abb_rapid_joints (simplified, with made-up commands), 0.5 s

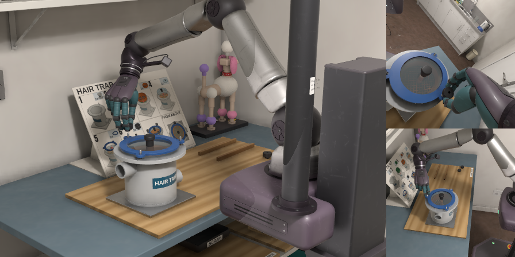R joints 6 47 11 64 25 87 -120, 579 97 214, 0 0 -100, -46 89 0, 22, tips 15 28 124, 24 65 126, 6 64 125, -10 42 56, -22 42 51. Torso joints 729. Base. Camera -712 1014 685, 71 -64 -29, -67 -74 0
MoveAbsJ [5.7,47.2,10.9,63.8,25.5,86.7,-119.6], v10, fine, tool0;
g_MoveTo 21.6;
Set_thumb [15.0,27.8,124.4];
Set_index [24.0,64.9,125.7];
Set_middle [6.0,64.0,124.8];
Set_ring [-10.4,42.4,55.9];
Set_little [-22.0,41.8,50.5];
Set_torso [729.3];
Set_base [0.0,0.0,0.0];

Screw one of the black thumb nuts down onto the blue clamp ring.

MoveAbsJ [4.1,51.3,12.3,57.9,19.8,93.8,-127.8], v50, fine, tool0;
g_MoveTo 6.6;
Set_thumb [16.0,40.0,121.1];
Set_index [22.8,57.4,123.7];
Set_middle [5.9,60.1,123.5];
Set_ring [-10.6,42.6,55.8];
Set_little [-21.4,41.4,50.7];
